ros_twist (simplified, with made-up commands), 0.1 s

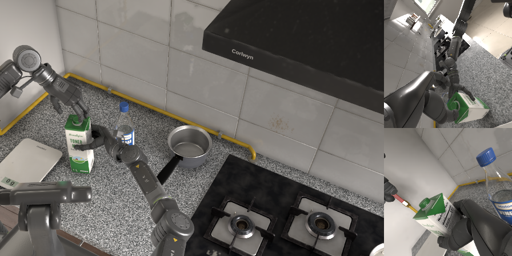R 513 323 147, -43 87 -25, 90 44 -1, 67, tips 16 12 125, 22 95 126, 4 94 126, -12 93 122, -28 104 103. L 482 320 292, 17 2 -98, -13 99 0, 60, tips 15 -10 124, 24 -84 125, 7 -84 126, -10 -40 66, -22 -39 60. Camera -335 -406 1330, 65 26 -71, 44 -89 8

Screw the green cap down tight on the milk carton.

right_twist: {linear: {x: 0.002, y: 0.010, z: 0.008}, angular: {x: 0.00, y: 0.00, z: 0.00}}
right_gripper: {position: 0.076}
right_thumb: {thumb_x: -0.001, thumb_y: -0.062, thumb_z: 0.001}
right_index: {index_x: -0.001, index_y: 0.046, index_z: 0.000}
right_middle: {middle_x: 0.001, middle_y: 0.044, middle_z: 0.000}
right_ring: {ring_x: 0.000, ring_y: 0.036, ring_z: 0.000}
right_little: {little_x: 0.000, little_y: 0.000, little_z: 0.000}
left_twist: {linear: {x: -0.058, y: 0.007, z: 0.024}, angular: {x: -0.02, y: -0.24, z: 0.59}}
left_gripper: {position: 0.060}
left_thumb: {thumb_x: 0.000, thumb_y: 0.000, thumb_z: 0.000}
left_index: {index_x: 0.000, index_y: 0.000, index_z: 0.000}
left_middle: {middle_x: 0.000, middle_y: 0.000, middle_z: 0.000}
left_ring: {ring_x: 0.000, ring_y: 0.000, ring_z: 0.000}
left_little: {little_x: 0.000, little_y: 0.000, little_z: 0.000}
